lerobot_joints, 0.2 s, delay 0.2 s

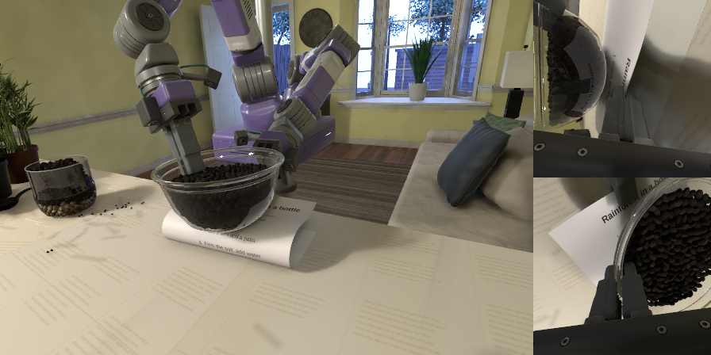R joints 57 6 -26 106 32 43 1, 176 -610 1053, 38 -10 -92, 89 -24 39, 9. L joints -48 89 32 67 12 -11 31, 245 -541 986, 7 -90 -44, -4 43 -90, 2. Torso joints 277. Camera 517 -946 1201, -49 80 -35, 86 50 -6
{"right_j1.pos": 56.6, "right_j2.pos": 6.5, "right_j3.pos": -25.6, "right_j4.pos": 106.1, "right_j5.pos": 31.8, "right_j6.pos": 43.0, "right_j7.pos": 0.8, "right_grip.pos": 10, "left_j1.pos": -48.3, "left_j2.pos": 89.0, "left_j3.pos": 31.9, "left_j4.pos": 67.3, "left_j5.pos": 11.5, "left_j6.pos": -11.2, "left_j7.pos": 30.5, "left_grip.pos": 2, "t1.pos": 276.9}

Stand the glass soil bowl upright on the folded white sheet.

{"right_j1.pos": 58.3, "right_j2.pos": 9.7, "right_j3.pos": -24.9, "right_j4.pos": 109.0, "right_j5.pos": 38.6, "right_j6.pos": 39.1, "right_j7.pos": -6.6, "right_grip.pos": 0, "left_j1.pos": -54.5, "left_j2.pos": 89.5, "left_j3.pos": 22.7, "left_j4.pos": 62.6, "left_j5.pos": 18.9, "left_j6.pos": -5.6, "left_j7.pos": 32.7, "left_grip.pos": 0, "t1.pos": 276.9}
